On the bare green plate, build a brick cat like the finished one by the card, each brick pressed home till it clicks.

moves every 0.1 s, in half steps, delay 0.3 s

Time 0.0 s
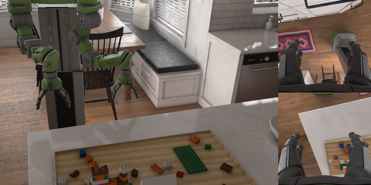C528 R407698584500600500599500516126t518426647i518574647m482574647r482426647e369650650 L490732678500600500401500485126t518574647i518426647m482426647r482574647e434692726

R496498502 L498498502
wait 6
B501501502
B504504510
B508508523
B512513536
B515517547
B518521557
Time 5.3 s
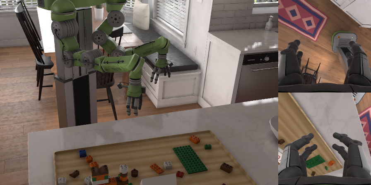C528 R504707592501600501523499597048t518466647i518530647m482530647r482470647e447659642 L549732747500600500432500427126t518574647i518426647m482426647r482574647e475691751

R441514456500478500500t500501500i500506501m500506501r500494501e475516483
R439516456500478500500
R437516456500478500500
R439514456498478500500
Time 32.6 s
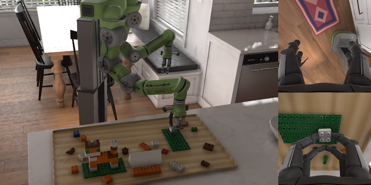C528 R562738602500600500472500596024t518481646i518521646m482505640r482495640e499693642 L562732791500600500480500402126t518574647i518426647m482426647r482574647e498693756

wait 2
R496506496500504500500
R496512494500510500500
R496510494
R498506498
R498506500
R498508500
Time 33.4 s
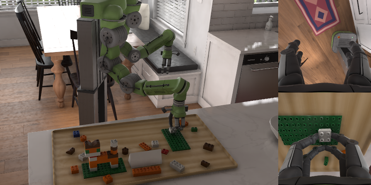C528 R562740602500600500475500597024t518481646i518521646m482505640r482495640e499694642 L562732791500600500480500402126t518574647i518426647m482426647r482574647e498693756

R498512500
R498518500
R496524500
R498524500
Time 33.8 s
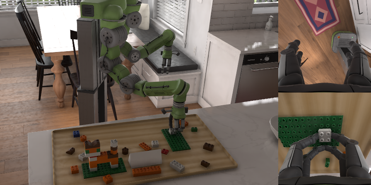C528 R562741601500600500476500597024t518481646i518521646m482505640r482495640e499694642 L562732791500600500480500402126t518574647i518426647m482426647r482574647e498693756

R496516500
R496506500
R498504500
hold
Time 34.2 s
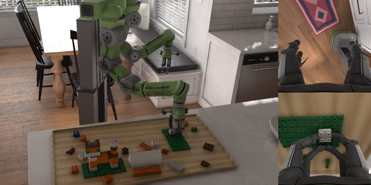C528 R562742601500600499476501597024t518482645i518522646m482505640r482495640e499695642 L562732791500600500480500402126t518574647i518426647m482426647r482574647e498693756

hold
hold
R498502500t500519492i500472488m500483491r500516491
R498500500t500501500i500499500m500499500r500501500
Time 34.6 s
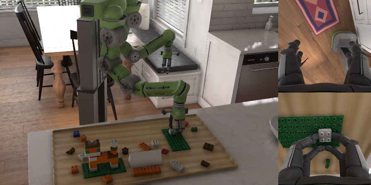C528 R562742601499600500476500597024t518482645i518522646m482505640r482495640e499695642 L563732791500600500480500402126t518574647i518426647m482426647r482574647e498693756

R498498498t500499500i500501500m500501500r500499500
R498498500t500499500i500501500r500499500
R498498500t500498499i500501500m500501499r500499499
R498494500t500498500i500501500m500502500r500498500
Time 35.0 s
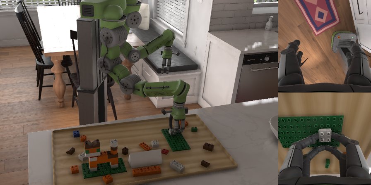C528 R562742601500600500476500597027t518480646i518523646m482506642r482494641e499695642 L562732791500600500480500402126t518574647i518426647m482426647r482574647e498693756

R498482500t500493500i500506500m500513503r500487503
R496470500i500506500m500516504r500484504
R492464496t500496501i500504500m500516504r500485504
R484466489500498500500i500499500m500510503r500490503
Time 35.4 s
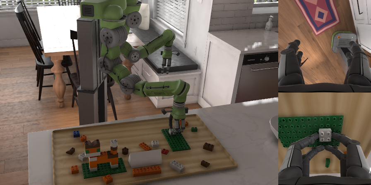C528 R562741601500600500476500597032t518478646i518525646m482508641r482491641e499695642 L562732791500600500480500402126t518574647i518426647m482426647r482574647e498693756

R465470475500494500500m500506502r500494502
R445474462502490500500
R424478448500488500500m500502500
R408484439500486500500
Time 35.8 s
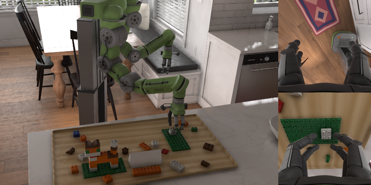C528 R560734599500600500475500597041t518473647i518529647m482525646r482475646e499692641 L562732791500600500480500402126t518574647i518426647m482426647r482574647e498693756

R398488435500486502500r500499500
R396492435500484502500
R394496437498484502500
R392498441498484500500
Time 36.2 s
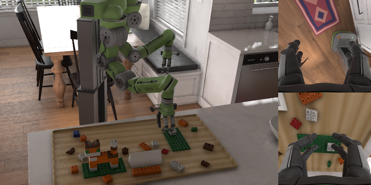C528 R543730588501600501466500594040t518473647i518528646m482527646r482473646e492689640 L562732791500600500480500402126t518574647i518426647m482426647r482574647e498693756

R390500443498484500500
R388502448500484502500
R388504450500484502500
R386506452498484502500
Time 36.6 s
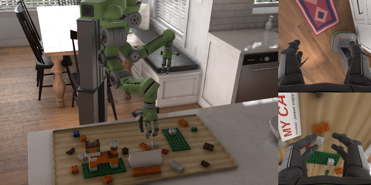C528 R520729574501600500455500589040t518473647i518528646m482527646r482472647e485686640 L562732791500600500480500402126t518574647i518426647m482426647r482574647e498693756

R385506456498484502500
R383506458498484502500
R383508462498484502500
R383510464498484502500
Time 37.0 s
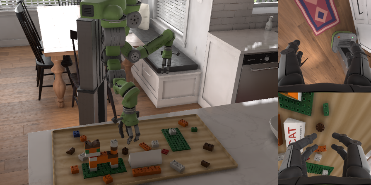C528 R497730564501600501445500583040t518473647i518528646m482527646r482472647e480685637 L562732791500600500480500402126t518574647i518426647m482426647r482574647e498693756

R383510468498484500500
R387510472498486500500
R403510477500488502500
R421508482500490502500
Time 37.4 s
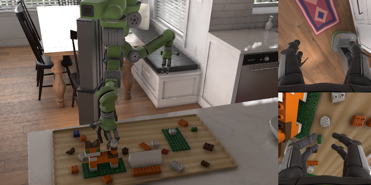C528 R472732555501600500435500576040t518473647i518528646m482527646r482472647e475683632 L562732791500600500480500402126t518574647i518426647m482426647r482574647e498693756

R450508490498492502500
R472508497
R488506500
R496504500
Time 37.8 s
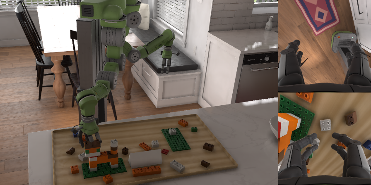C528 R453734551501600500429500570039t518473647i518528646m482527646r482472647e468682626 L562732791500600500480500402126t518574647i518426647m482426647r482574647e498693756

hold
hold
R500500502
hold
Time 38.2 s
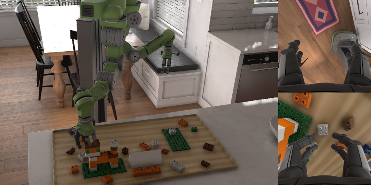C528 R450736550500600500428500570039t518473647i518528646m482527646r482472647e467682625 L562732791500600500480500402126t518574647i518426647m482426647r482574647e498693756

hold
hold
R500498502
R502498502
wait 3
R496506498500496500500
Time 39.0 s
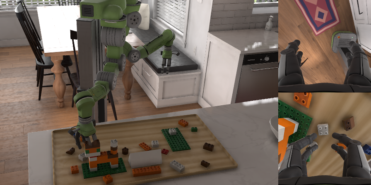C528 R451736550500600500428500570039t518473647i518528646m482527646r482472647e467683625 L562732791500600500480500402126t518574647i518426647m482426647r482574647e498693756

R496514492500492500500
R496522492500492500500
R496526494
R498520498500498500500
R500514502
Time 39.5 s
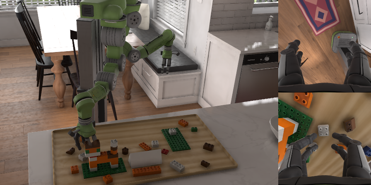C528 R450738549500600500426500568039t518473647i518528646m482527646r482472647e467683624 L562732791500600500480500402126t518574647i518426647m482426647r482574647e498693756

R500510502
R500508502
hold
hold
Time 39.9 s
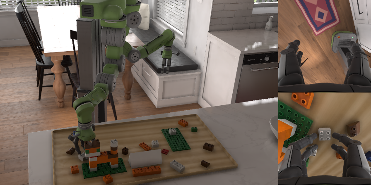C528 R450742548500600500425500566039t518473647i518528646m482527646r482472647e467684623 L562732791500600500480500402126t518574647i518426647m482426647r482574647e498693756

hold
Rt500506500i500495500m500495500r500505500
Rt500511500i500489500m500489500r500511500
Rt500512500i500488500m500488500r500512500
Rt500504499i500494499m500495499r500506499
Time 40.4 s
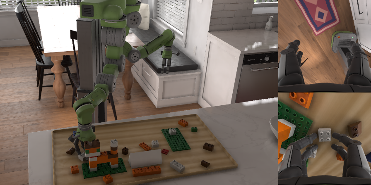C528 R450743548500600500425500566039t518473647i518528646m482527646r482472647e467685623 L562732791500600500480500402126t518574647i518426647m482426647r482574647e498693756

Rt500516492i500476489m500480490r500520490
Rt500529484i500459476m500465478r500535478
Rt500535480i500453469m500462473r500538473
Rm500472481r500528481
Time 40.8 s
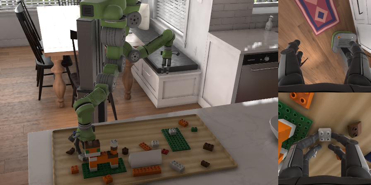C528 R450743548500600500425500566028t518479647i518523647m482517646r482483646e467685623 L562732791500600500480500402126t518574647i518426647m482426647r482574647e498693756

R498498502t500536480i500452469m500471481r500529481
R498496502
R500482502i500451468
R500462502
R500444502
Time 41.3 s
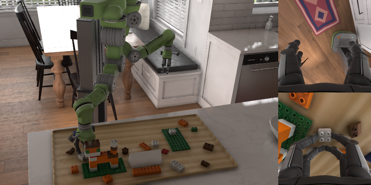C528 R450743549500600500425500566025t518481646i518521646m482505640r482495640e467685623 L562732791500600500480500402126t518574647i518426647m482426647r482574647e498693756

R504430502500502500500
R516424505500510500500
R532422509502518500500
R558428514502532500500
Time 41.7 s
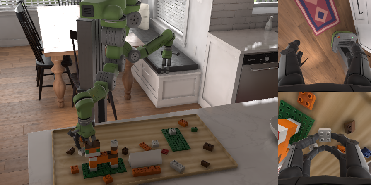C528 R450734549500600500425500566024t518481646i518521646m482505640r482495640e467682623 L562732791500600500480500402126t518574647i518426647m482426647r482574647e498693756

R587440519500546500500
R607456525500558498500
R619472528502566498500
R625490528502568498500
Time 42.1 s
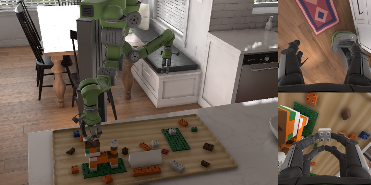C528 R459719551500600500438500578024t518481646i518521646m482505640r482495640e469676624 L562732791500600500480500402126t518574647i518426647m482426647r482574647e498693756

R627504528502570500500
R625516528502570500500e536518511
R625524528500570498500
R623530528500568498500e534516507
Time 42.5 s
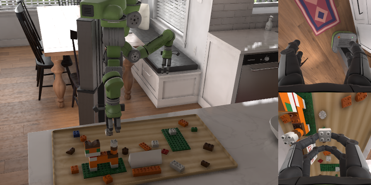C528 R485714556500600500481500598024t518481646i518521646m482505640r482495640e477676628 L562732791500600500480500402126t518574647i518426647m482426647r482574647e498693756

R625534528500568498500e536506503
R625540528500570498500
R625542528500570498500e546528491
R625542528500570496500
